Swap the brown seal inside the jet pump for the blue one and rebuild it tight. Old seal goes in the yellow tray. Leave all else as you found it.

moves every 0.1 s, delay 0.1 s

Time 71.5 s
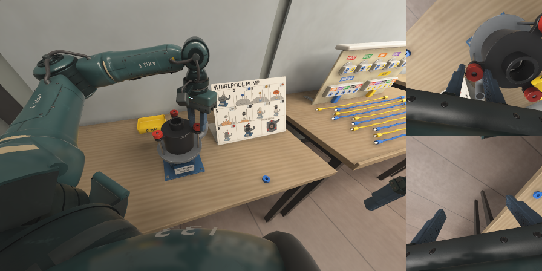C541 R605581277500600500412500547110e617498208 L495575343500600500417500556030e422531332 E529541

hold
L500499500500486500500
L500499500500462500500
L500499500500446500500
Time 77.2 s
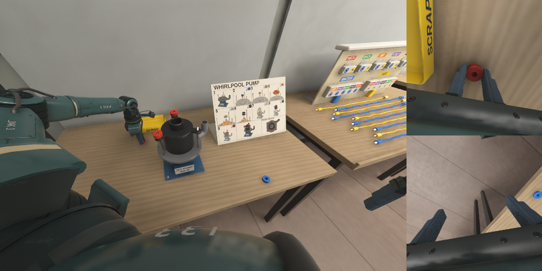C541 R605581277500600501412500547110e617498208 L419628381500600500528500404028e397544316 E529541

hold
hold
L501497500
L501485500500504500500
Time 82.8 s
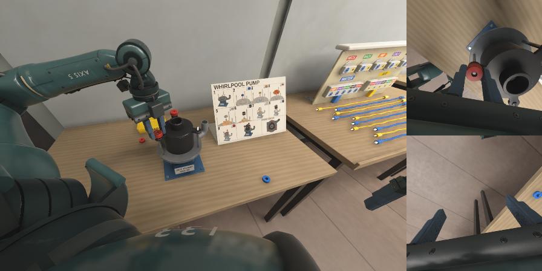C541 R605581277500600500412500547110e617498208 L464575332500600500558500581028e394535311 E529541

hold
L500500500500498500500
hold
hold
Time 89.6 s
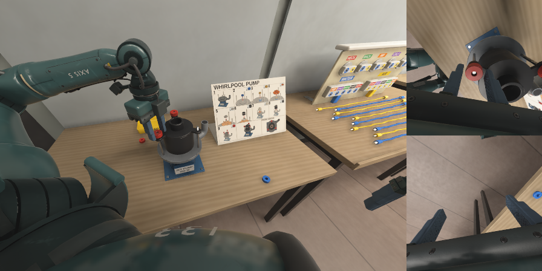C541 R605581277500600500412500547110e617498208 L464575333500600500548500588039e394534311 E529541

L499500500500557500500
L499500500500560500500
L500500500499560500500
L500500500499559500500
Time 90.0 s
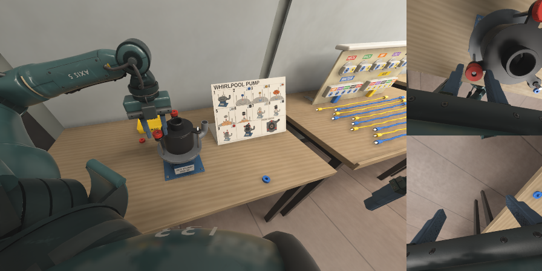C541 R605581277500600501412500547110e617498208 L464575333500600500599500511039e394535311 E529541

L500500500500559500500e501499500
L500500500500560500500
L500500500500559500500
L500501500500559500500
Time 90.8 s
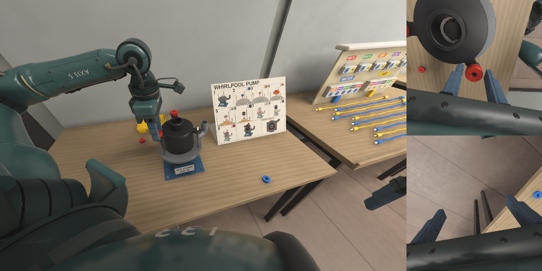C541 R605581277500600501412500547110e617498208 L464575333500600500500500400039e394535311 E529541

L500500500499560500500
L500500500500560500500
L500500500500559500500
L500500500500559500500e501499500
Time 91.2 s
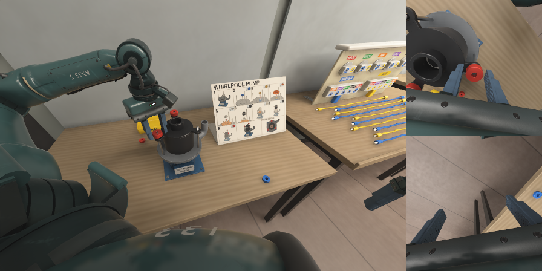C541 R605581277500600501412500547110e617498208 L464575333500600500415500447039e394536311 E529541

L500500500500559500500
L500500500500558500500
L500500500499559501500
L500500500499555501477
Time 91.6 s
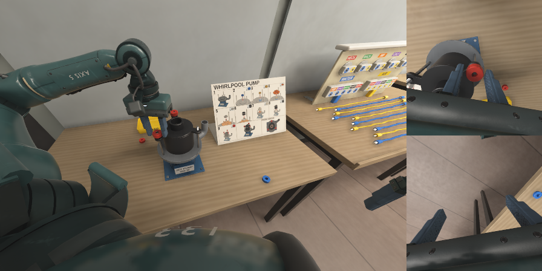C541 R605581277500600500412500547110e617498208 L464575333500600500405500532039e394536312 E529541

L500500500500534500500e500497499
L500500500500511500500
L501500499500502500500
L501500499500496500500
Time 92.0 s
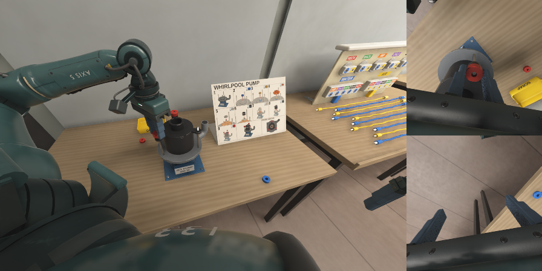C541 R605581277500600501412500547110e617498208 L464575333499600500419500559029e394535311 E529541

L501500499500475500500
L501500499500453500500
L501500499501443500500
L501500499501440500500
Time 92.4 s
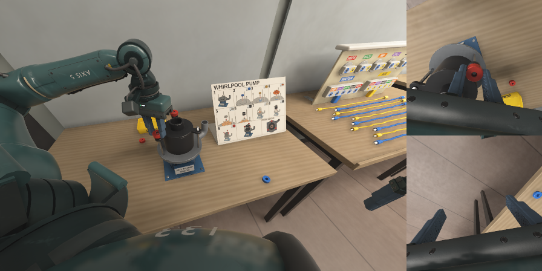C541 R605581277500600500412500547110e617498208 L464575333499600500400500506029e394536311 E529541

L501500499500440500500
L501500499500439499500
L501500499501440500500e499498499
L501500499500439500500
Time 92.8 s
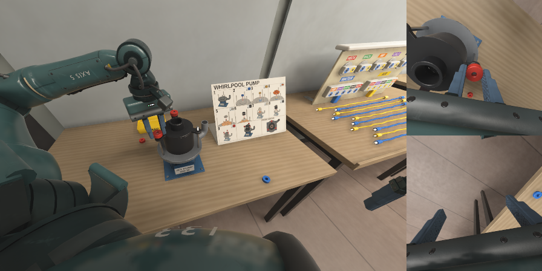C541 R605581277500600500412500547110e617498208 L464575333499600500433499426029e394536311 E529541

L501500499501440499500
L501500500501440499500
L501500500501439500500e500496499
L501500500501440500500
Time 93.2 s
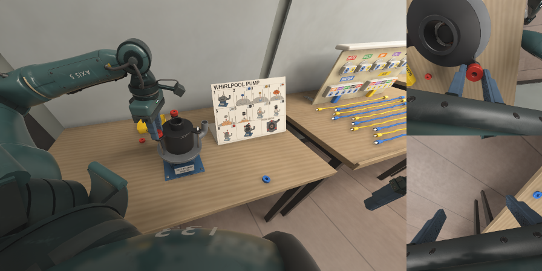C541 R605581277500600500412500547110e617498208 L464575333499600499516499401029e394535311 E529541

L501500500501440500500
L501500500501440500500
L501500500501440500500
L501500500501439500500
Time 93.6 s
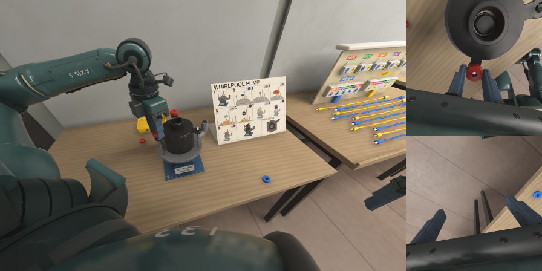C541 R605581277500600501412500547110e617498208 L464574333500600499587499451029e394535311 E529541

L501500500501440501500
L501500500501440501500e501495500
L501500500501440501500
L501499500501439501500
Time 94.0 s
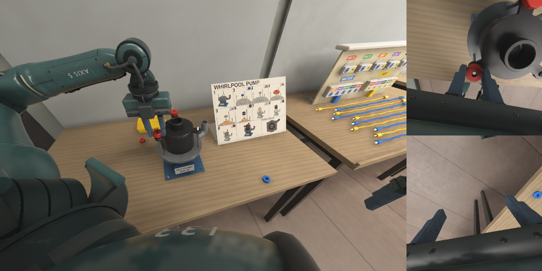C541 R605581277500600501412500547110e617498208 L464575333500600500597500526029e394535311 E529541

L501499500501439500500
L501499500500444500500
L501500500500464500500
hold
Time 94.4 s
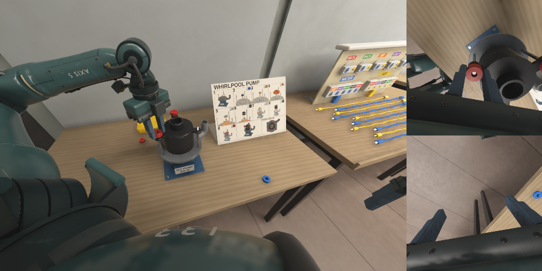C541 R605581277500600500412500547110e617498208 L464574333500600500544500590029e394534311 E529541

L501500500500497500500
hold
hold
L501500500500500500511
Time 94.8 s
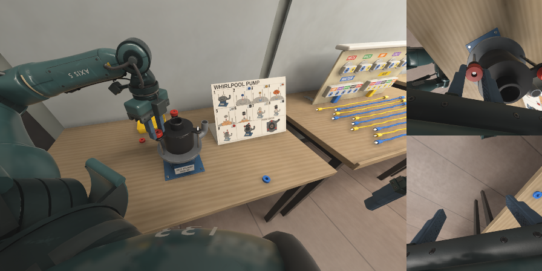C541 R605581277500600500412500547110e617498208 L464574333500600500541500591029e394534311 E529541

hold
hold
hold
L499500500500504500500
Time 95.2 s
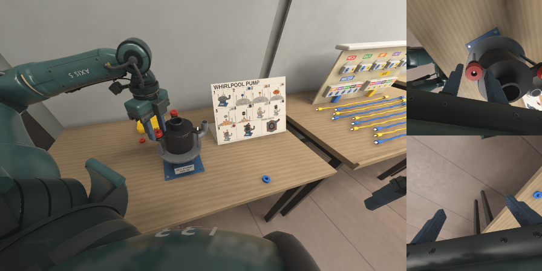C541 R605581277500600500412500547110e617498208 L464574333500600500541500591040e394534311 E529541

L499500500500525500500
L500500500500547500500
L500500500500557500500e500497499
L500500500500558500500
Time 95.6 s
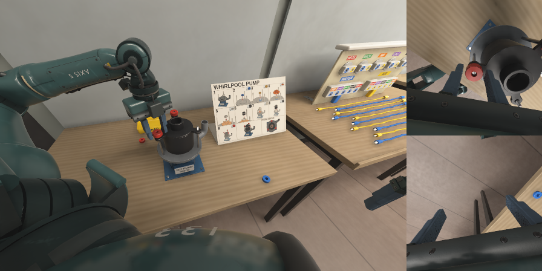C541 R605581277500600500412500547110e617498208 L464574333500600500578500562040e394535311 E529541

L500499500500559500500
L500500500500559500500
L500500500500560500500
L500500500499559500500
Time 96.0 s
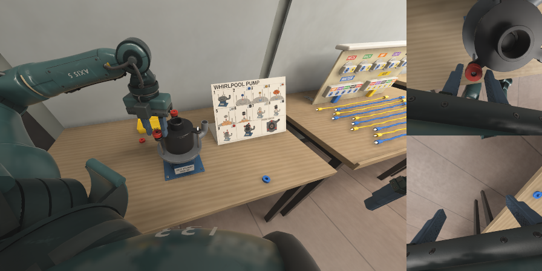C541 R605581277500600500412500547110e617498208 L464574333500600500594500467040e394535311 E529541

L500500500499559500500
L500500500500560500500e500497499
L500500500500559500500
L500500500500559500500
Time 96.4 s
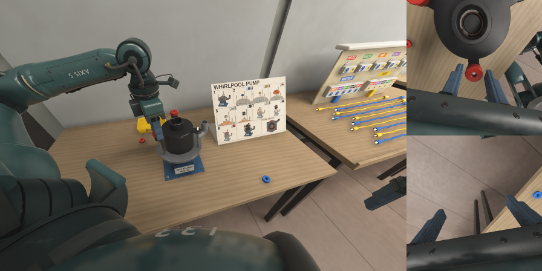C541 R605581277500600500412500547110e617498208 L464574333500600500533500406040e394534311 E529541

L500500500500559500500
L500500500500560500500
L500500500499560500500
L500500500499560500500
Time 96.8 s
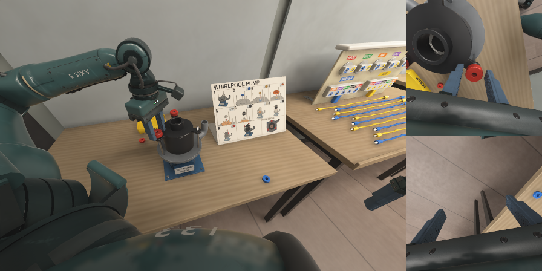C541 R605581277500600501412500547110e617498208 L464574333500600500447500415040e394535311 E529541

L500500500500559500500e500497499
L500500500500559500500
L500500500500558500500
L500501500500558500500
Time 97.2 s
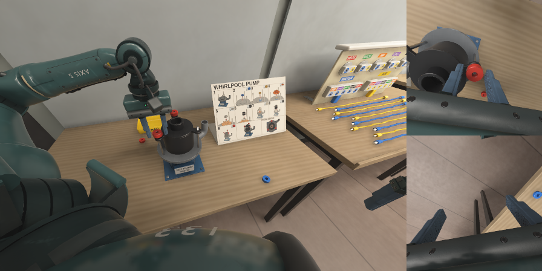C541 R605581277500600501412500547110e617498208 L464574333500600500401500488040e394535311 E529541

L500500500500560500500
L500500500499555501476
L500500500499534501500
L500500500500512500500
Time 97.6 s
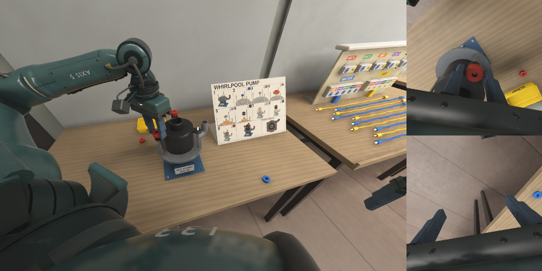C541 R605581277500600500412500547110e617498208 L464575333499600500419499558029e394536312 E529541

hold
L501500499500496500500
L501499499500475500500
L501499499500453499500e499497498
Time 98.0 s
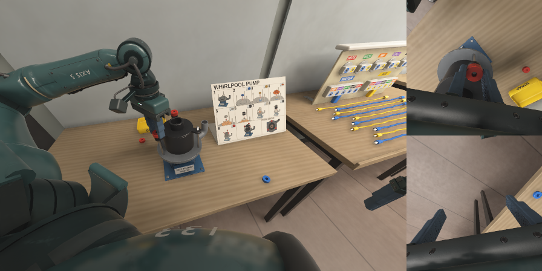C541 R605581277500600500412500547110e617498208 L464575333499600500416499554028e394536312 E529541

L501499499501442499500
L501499499501440500500
L501499499500440500500
L501498499500440500500
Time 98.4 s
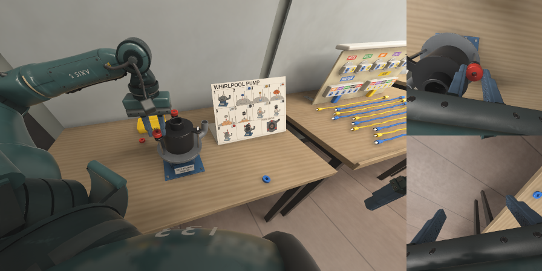C541 R605581277500600500412500547110e617498208 L464574333500600500404500473028e394535311 E529541

L501498499501439500500
L501498499501440500500e499497499
L501498499501440500500
L501498499501440500500
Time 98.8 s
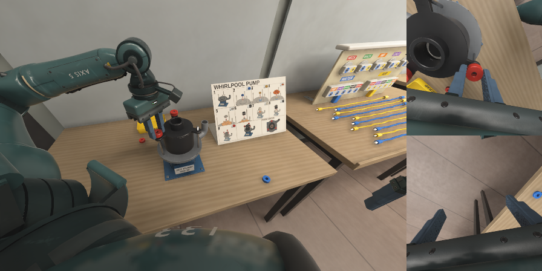C541 R605581277500600500412500547110e617498208 L464574333500600500462500408028e394535311 E529541

L501498499501440500500
L501497500501440499500
L501497500501440499500e500498499
L501497500501440500500
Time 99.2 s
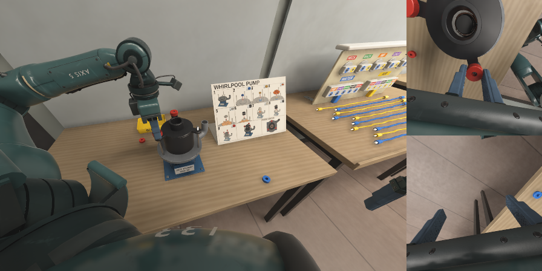C541 R605581277500600500412500547110e617498208 L464574332500600499557499418028e394535311 E529541

L501497500501440500500
L501497500501440500500
L501496500501441500500e500496499
L501496500501442501500
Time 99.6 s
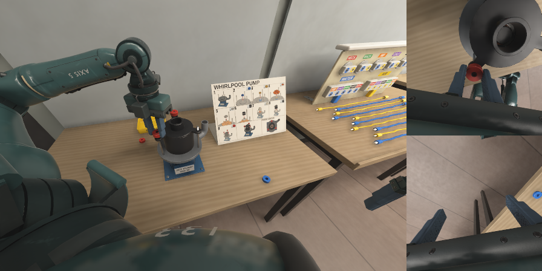C541 R605581277500600500412500547110e617498208 L464574332501600499600499494028e394535311 E529541

L501496500501440501500
L501496500501440501500
L501496500501441501500
L500497500501444501500
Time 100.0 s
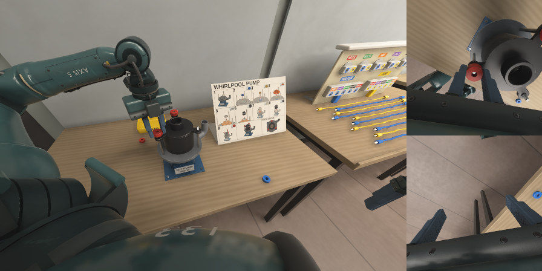C541 R605581277500600501412500547110e617498208 L464573333500600500567500575028e394534311 E529541

L500500500500466500500
hold
L500500500500498500500
hold
